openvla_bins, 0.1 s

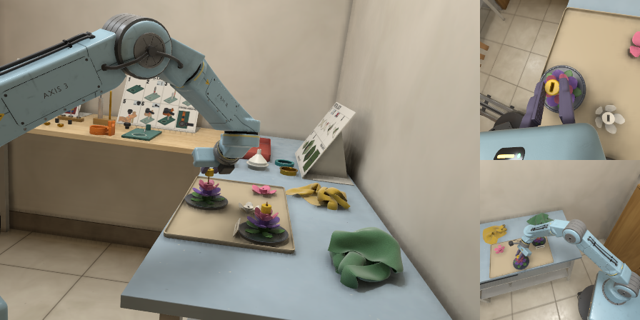R -70 25 1076, -38 45 81, 91 0 42, 22. Base. Camera 389, 12 -96 -24

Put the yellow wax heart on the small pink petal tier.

127 132 129 128 129 128 57 128 128 128
